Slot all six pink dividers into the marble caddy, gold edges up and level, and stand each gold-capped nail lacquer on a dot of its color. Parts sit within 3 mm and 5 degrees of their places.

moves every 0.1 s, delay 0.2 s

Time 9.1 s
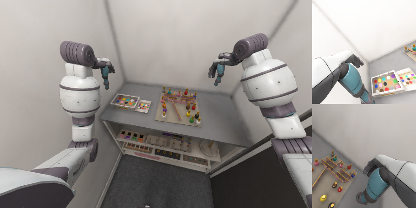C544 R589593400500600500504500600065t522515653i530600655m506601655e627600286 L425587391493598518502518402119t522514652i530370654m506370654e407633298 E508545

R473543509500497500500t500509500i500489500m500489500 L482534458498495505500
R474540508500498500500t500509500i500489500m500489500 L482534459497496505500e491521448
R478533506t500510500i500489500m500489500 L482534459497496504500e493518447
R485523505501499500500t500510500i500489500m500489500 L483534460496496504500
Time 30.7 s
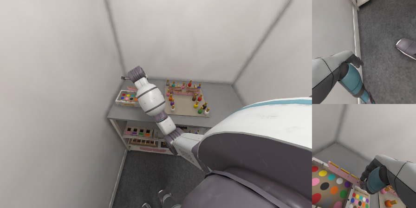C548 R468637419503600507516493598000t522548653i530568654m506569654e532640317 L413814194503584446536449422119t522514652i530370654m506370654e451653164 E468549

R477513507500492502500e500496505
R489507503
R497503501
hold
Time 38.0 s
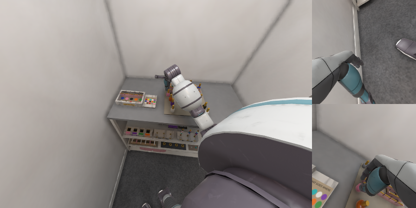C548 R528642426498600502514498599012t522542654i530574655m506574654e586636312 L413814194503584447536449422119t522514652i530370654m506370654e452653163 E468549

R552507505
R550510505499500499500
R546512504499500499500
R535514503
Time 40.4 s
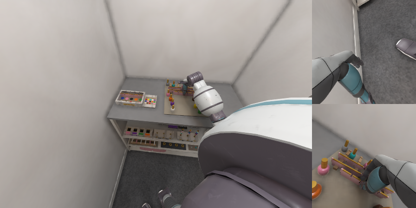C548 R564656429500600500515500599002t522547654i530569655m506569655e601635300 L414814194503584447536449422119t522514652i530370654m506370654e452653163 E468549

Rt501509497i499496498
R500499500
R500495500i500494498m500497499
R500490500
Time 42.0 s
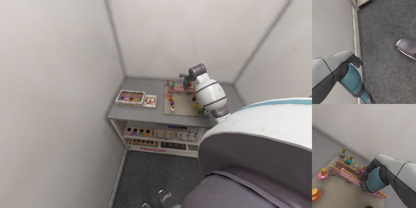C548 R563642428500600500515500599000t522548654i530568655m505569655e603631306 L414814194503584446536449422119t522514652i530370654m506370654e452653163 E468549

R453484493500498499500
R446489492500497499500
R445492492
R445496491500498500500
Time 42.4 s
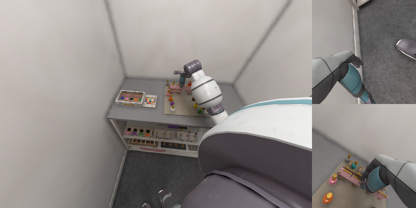C548 R548634426501600501513499599000t522548654i530568655m505569655e596631312 L414814194503584446536449422119t522514652i530370654m506370654e452653163 E468549

R444498491500497500500
R444499492500497501500
R444501492500497500500
R444502491500497500500
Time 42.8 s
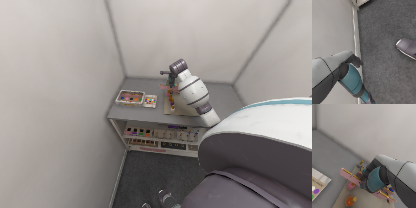C548 R524633423501600501509499600000t522548654i530568655m505569655e583634318 L413814194503584446536449422119t522514652i530370654m506370654e452653163 E468549

R444503491
R444503492501498501500e466502508
R444504492501497500500
R445505491500497500500
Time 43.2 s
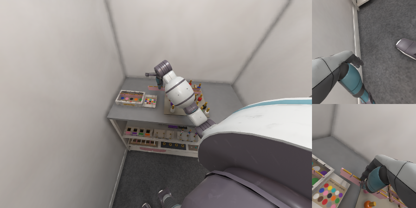C548 R500634419501600501506499600000t522548654i530568655m505569655e568636322 L414814194503584446536449422119t522514652i530370654m506370654e452653163 E468549

R445506491500497500500
R445506491
R445507491501498500500
R444508491501497500500
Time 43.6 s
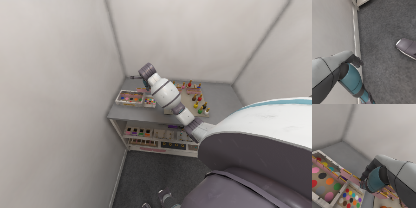C548 R477636416501600502502498600000t522548654i530568655m505569655e552636324 L414814194503584446536449422119t522514652i530370654m506370654e452653164 E468549

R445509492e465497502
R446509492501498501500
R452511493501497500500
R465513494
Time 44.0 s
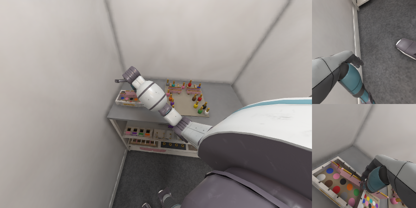C548 R454639413502600503499497600000t522548654i530568655m505569655e536635325 L413814195503584446536449422119t522514652i530370654m506370654e452653164 E468549

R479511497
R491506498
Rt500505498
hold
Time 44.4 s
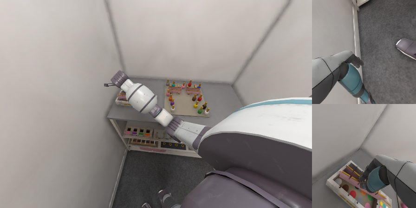C548 R440644411502600503497497600000t522551653i530566654m505567654e529635324 L414814195503584446536449422119t522514652i530370654m506370654e452653164 E468549

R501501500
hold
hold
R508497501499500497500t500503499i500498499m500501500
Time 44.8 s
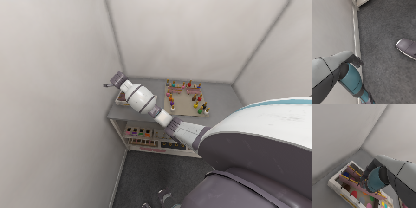C548 R440644411502600503497497600000t522552652i530566654m505566654e529635324 L413814194503584447536449422119t522514652i530370654m506370654e452653164 E468549

R519494502498500494500t500497500i500503500m500504500
R525495502498501492500t500491501i500507501m500507501
R526501501497501491500t500491501i500507501m500507501
R518503501498500493500t500493501
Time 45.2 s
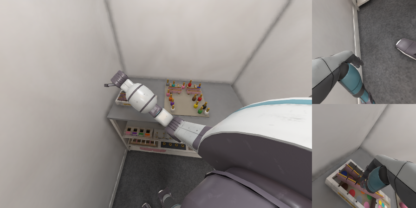C548 R445643411507600502497498600000t521550652i530568654m505568654e532634326 L413814195503584447536449422119t522514652i530370654m506370654e452653164 E468549

hold
Ri500501500
hold
hold
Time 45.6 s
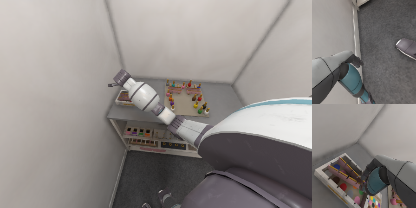C548 R452643411514599500497501600012t521542653i530574655m505574655e534633327 L413814194503584446536449422119t522514652i530370654m506370654e452653164 E468549

R501504500
R502511499500500499500
R503514499
R502512499
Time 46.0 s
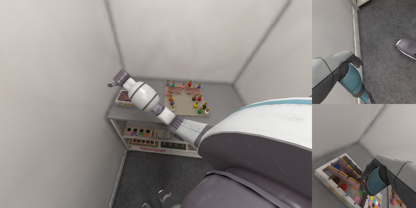C548 R452644411515599500497501600012t521542653i530574655m505574655e534634326 L413814195503584447536449422119t522514652i530370654m506370654e452653164 E468549

R501507500
hold
hold
Rt500502500i500499500m500499500
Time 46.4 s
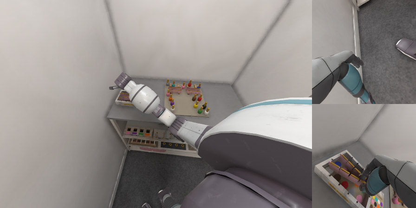C548 R453649411516599500497501600012t521542653i530574655m505574655e535635325 L413814195503584447536449422119t522514652i530370654m506370654e452653164 E468549

Rt500505500i500495500m500496500
Rt500506500i500494500m500495500
Rt500506500i500494500m500495500
Rt500505500i500494500m500495500
R500498500t500501500i500498500m500497500
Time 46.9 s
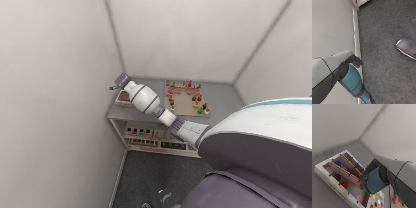C548 R453649411515599500497501600002t521547654i530569655m505570655e535635325 L413814194503584447536449422119t522514652i530370654m506370654e452653164 E468549

R500496500t500505498i500496498m501499499e501497504
R500493500t501509496i500495497m501499498
R500489500t501509497
R500485500499501500500m500497499
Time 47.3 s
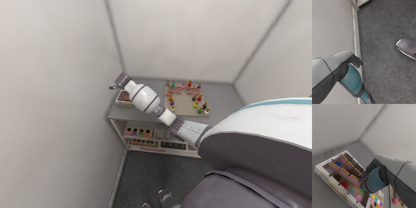C548 R453647411516599500497501600000t521548653i530568655m506569655e535634326 L413814195503584447536449422119t522514652i530370654m506370654e452653164 E468549

R500481500i499494498
R500485500500500500500
R500494500
R500499500
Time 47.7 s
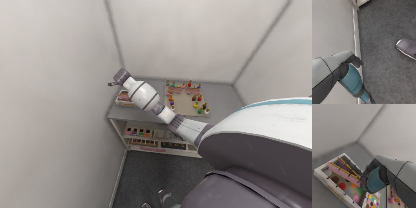C548 R453641411515599499498501600000t522548653i530568655m506568655e534632328 L413814195503584447536449422119t522514652i530370654m506370654e452653164 E468549

hold
hold
hold
R501504500502500506500
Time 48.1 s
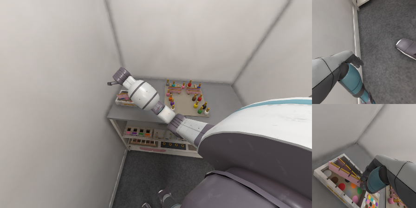C548 R453640411515599499498501600000t521548653i530568655m506568655e534632328 L413814195503584447536449422119t522514652i530370654m506370654e452653164 E468549

R502507500504499512500
R503509499504499512500
R502507499504500510500
R501505500503500506500
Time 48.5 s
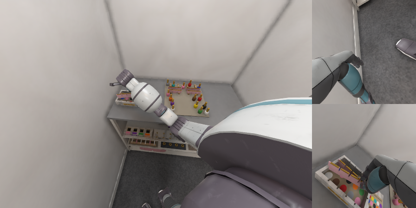C548 R452643411503600503497497600000t521548653i530568655m506568655e538636323 L413814194503584446536449422119t522514652i530370654m506370654e452653164 E468549

hold
hold
hold
R501503500
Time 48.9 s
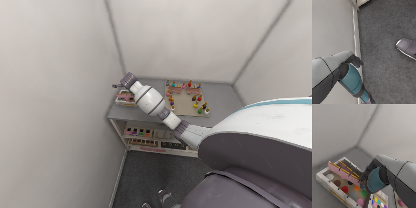C548 R452644411498600506497494600000t521548653i530568655m506568655e541638321 L413814195503584447536449422119t522514652i530370654m506370654e452653164 E468549

R501506500499500501500
R501510500
R500512500
R500513498500503500500
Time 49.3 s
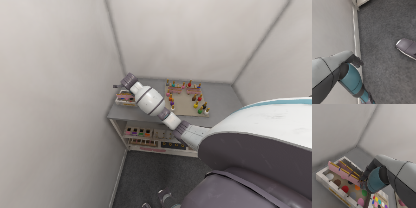C548 R453646411497600505497495600000t521548653i530568655m506568655e541639320 L413814195503584447536449422119t522514652i530370654m506370654e452653164 E468549

R500510497501507500500
R499506497501510500500
R499502497500510500500
R499501497500507500500e493500500
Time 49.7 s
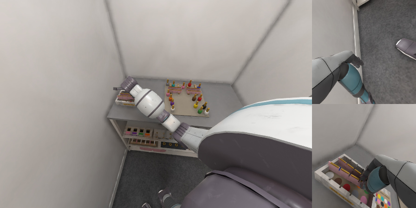C548 R453651410498600506506494600000t521548653i530568655m506568655e539641317 L413814195503584446536449422119t522514652i530370654m506370654e452653164 E468549

R500501499500504500500
hold
R500499500
hold
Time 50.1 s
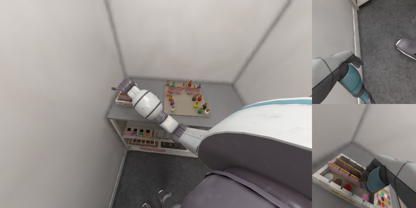C548 R453651410498600506513495599000t521548653i530568655m506568655e537641317 L414814194503584446536449422119t522514652i530370654m506370654e452653163 E468549

hold
hold
R500502499
R500504499
R500506500
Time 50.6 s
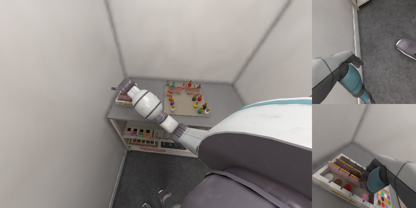C548 R453651409498600506513495599000t521548653i530568655m506568655e537641317 L413814194503584447536449422119t522514652i530370654m506370654e452653163 E468549

hold
hold
hold
R500498500
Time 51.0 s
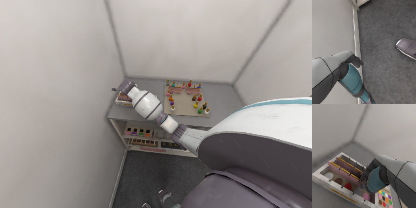C548 R453652409498600506513495599000t521548653i530568655m506568655e538641316 L413814194503584447536449422119t522514652i530370654m506370654e452653163 E468549

R501497500
R501497500
hold
hold
R500500501500501500500
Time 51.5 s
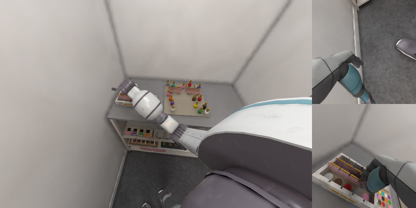C548 R453652409498600506513495599000t521548653i530568655m506568655e538641316 L413814194503584447536449422119t522514652i530370654m506370654e452653163 E468549

hold
hold
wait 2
R499500499
R499502499500500499500
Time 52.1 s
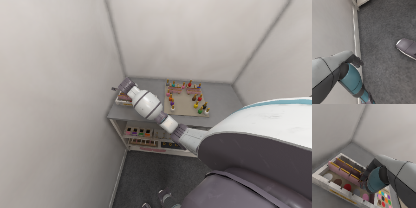C548 R453652410498600506514495599000t521548653i530568655m506568655e537641316 L413814194503584447536449422119t522514652i530370654m506370654e452653163 E468549

R499503500
R499502500500500499500
hold
R500500500
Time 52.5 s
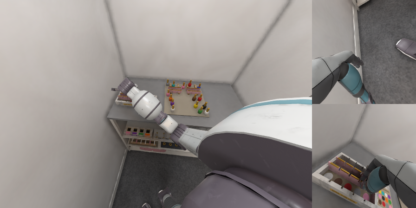C548 R453652409499600506514494599000t521548653i530568655m506568655e537641316 L414814194503584446536449422119t522514652i530370654m506370654e452653163 E468549

Ri500495499
hold
R500502500
R500504500
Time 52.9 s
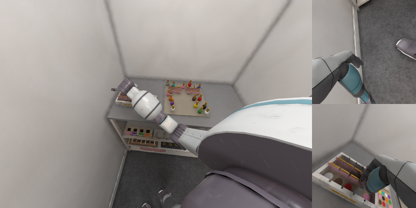C548 R453653409499600506514494599000t521548653i530568655m506568655e537641316 L413814194503584447536449422119t522514652i530370654m506370654e452653163 E468549

R500504500
R500503500
hold
hold
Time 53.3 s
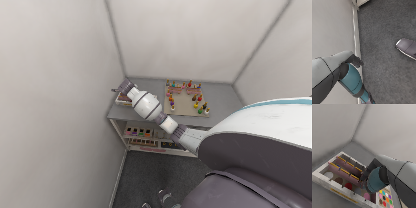C548 R453654410499600506514494599000t521548653i530568655m506568655e537641316 L413814194503584447536449422119t522514652i530370654m506370654e452653163 E468549

hold
R500501500t501504499i500498499m500498499
Rt501500500i500499500m500499500
R500500500t500499500i500501500m500501500
R500499500i500501500
R500496500t500499500i500501500m500502500
